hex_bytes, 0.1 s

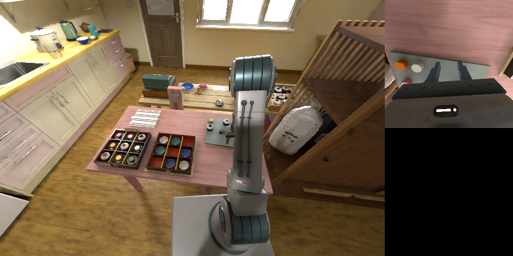R 240 684 491, -1 100 0, -100 -1 -6, 42. Base. Camera 1570, 0 75 66, 100 0 0

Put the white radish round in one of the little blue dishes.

77A6CF8138078019349F5800800800
